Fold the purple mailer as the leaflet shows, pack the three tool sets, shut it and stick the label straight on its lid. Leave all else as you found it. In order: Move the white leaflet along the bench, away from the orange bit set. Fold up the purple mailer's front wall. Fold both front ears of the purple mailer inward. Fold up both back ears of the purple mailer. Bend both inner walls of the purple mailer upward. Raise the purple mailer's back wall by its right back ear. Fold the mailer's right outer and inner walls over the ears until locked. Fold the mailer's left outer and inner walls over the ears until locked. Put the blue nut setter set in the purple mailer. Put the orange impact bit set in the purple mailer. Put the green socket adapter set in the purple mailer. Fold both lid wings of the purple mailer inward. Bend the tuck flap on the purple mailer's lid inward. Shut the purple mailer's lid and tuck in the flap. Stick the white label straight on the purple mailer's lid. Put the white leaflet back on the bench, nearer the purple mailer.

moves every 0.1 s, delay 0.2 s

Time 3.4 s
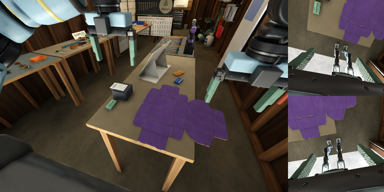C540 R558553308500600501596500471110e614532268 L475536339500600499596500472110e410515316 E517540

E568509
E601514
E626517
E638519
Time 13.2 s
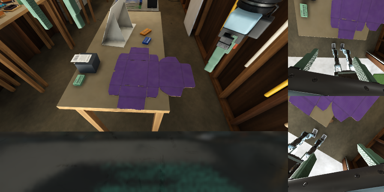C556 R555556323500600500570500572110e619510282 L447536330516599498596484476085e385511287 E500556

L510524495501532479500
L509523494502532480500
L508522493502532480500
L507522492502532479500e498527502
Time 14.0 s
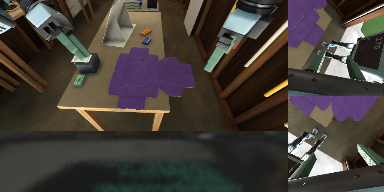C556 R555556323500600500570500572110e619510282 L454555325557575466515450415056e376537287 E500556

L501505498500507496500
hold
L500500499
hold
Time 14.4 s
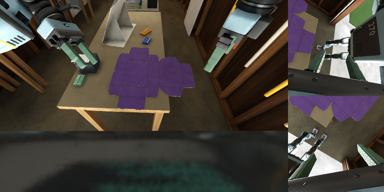C556 R555556323500600500570500572110e619510282 L455559324558566453487450414056e379544290 E500556

B500501499
B500502498
B500504497
B499506496
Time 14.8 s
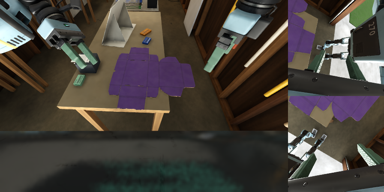C556 R555556323500600500570500572110e619510282 L455559323558566453488450414056e379544289 E500556

B499508494
B499510493
B499512492
B499513491
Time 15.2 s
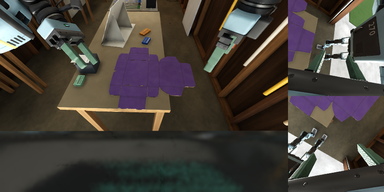C556 R555556323500600500570500572110e619510282 L455559323558567453488450414056e379544289 E500556

B499515489
B498516488
B498518487
B498520486
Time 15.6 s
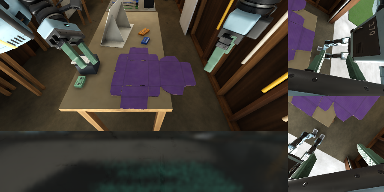C556 R555556323500600500570500572110e619510283 L455559323558567453488450414056e379544289 E500556

B499521485
B498522483
B498524482
B498526481
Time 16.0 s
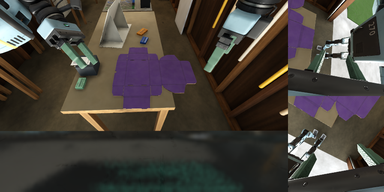C556 R555556323500600500570500572110e620510283 L455559323558567453488450414056e380544289 E500556

B498527481
B498528480
B498530479
B497531477
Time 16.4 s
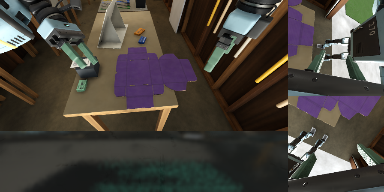C556 R555556323500600500570500572110e619510282 L455559323558567453488450414056e379544290 E500556

B497532477
B497534476
B498534475
B498535474
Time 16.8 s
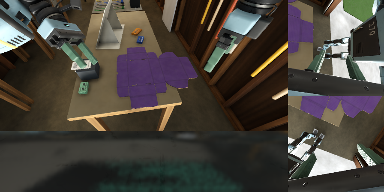C556 R555556323500600500570500572110e620510283 L455559323558567453488450414056e380544289 E500556

B497536473
B497537473
B497538473
B497539472
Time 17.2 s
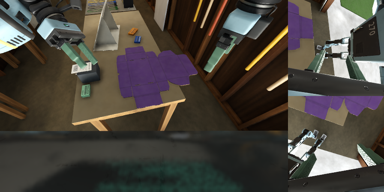C556 R555556323500600500570500572110e620510283 L455559323558566453488450414056e380544289 E500556

B497539472
B497540471
B497540471
B497540471
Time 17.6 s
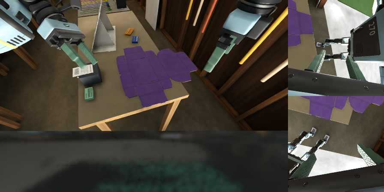C556 R555556323500600500570500572110e620510283 L455559323558567453488450414056e380544289 E500556

B498541471
B498542470
B497541470
B497541470
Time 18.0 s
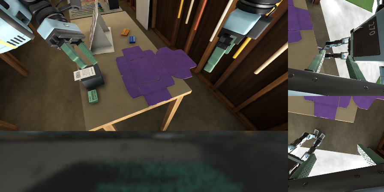C556 R555556323500600500570500572110e619510282 L455559323558567453488450414056e379544290 E500556

B497541470
B497542469
B497541470
B497541470
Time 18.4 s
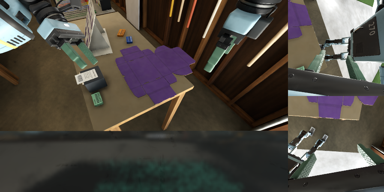C556 R555556323500600500570500572110e620510284 L455559323558567453488450414056e380544289 E500556

B497542470
B497541470
B497540471
B497540471
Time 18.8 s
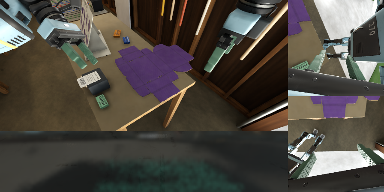C556 R555556323500600500570500572110e620510284 L455559323558567453488450414056e380544289 E500556

B497539472
B497539472
B497538473
B497537473
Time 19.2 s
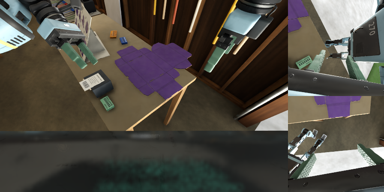C556 R555556323500600500570500572110e620510283 L455559323558567453488450414056e380544289 E500556

B498536473
B498536474
B497535475
B497533476
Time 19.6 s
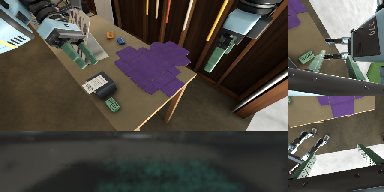C556 R555556323500600500570500572110e620510283 L455559323558567453488450414056e380544289 E500556

B498532477
B498531478
B498530478
B497528479
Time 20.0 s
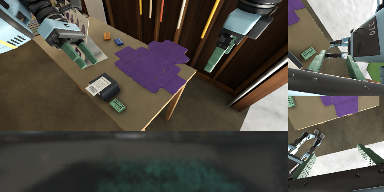C556 R555556323500600500570500572110e620510283 L455559323558567453488450414056e380544289 E500556

B497527480
B498526481
B498525482
B498523484
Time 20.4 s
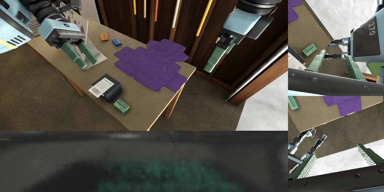C556 R555556323500600500570500572110e620510283 L455559323558567453488450414056e380544289 E500556

B498521485
B499519486
L501500500 B499518487
B499517488
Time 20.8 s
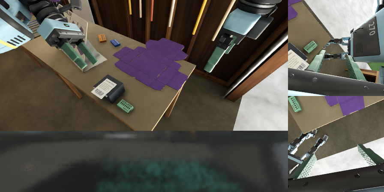C556 R555556323500600500570500572110e619510282 L455559323558566453488450414056e379544290 E500556

B498515489
B498513490
B499511491
B499510493
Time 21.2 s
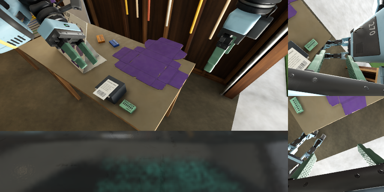C556 R555556323500600500570500572110e620510282 L455559323558566453488450414056e380544289 E500556

B499508494
B500506496
B500505497
hold
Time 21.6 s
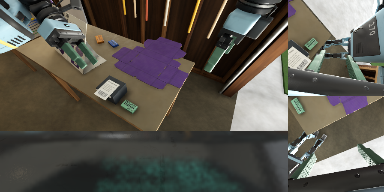C556 R555556323500600500570500572110e619510282 L455559323558566453488450414056e379544289 E500556

hold
B501501499
B501503498
B502505497
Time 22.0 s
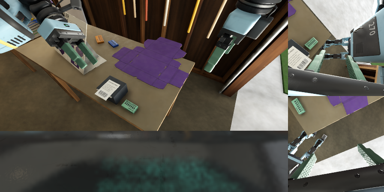C556 R555556323500600500570500572110e619510282 L455559323558566453488450414056e379544290 E500556

B504508497
B505510496
B506512494
B507513493
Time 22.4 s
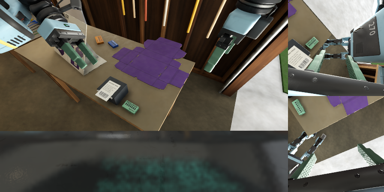C556 R555556323500600500570500572110e619510282 L455559323558567453488450414056e379544289 E500556

B508515492
B509517492
B510519491
B511521490
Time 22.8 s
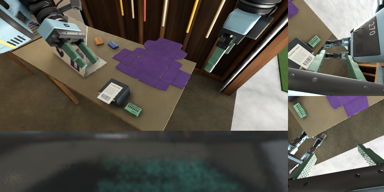C556 R555556323500600500570500572110e619510282 L455559323558567453488450414056e379544289 E500556

B511523489
B512525488
B513526487
B515527487
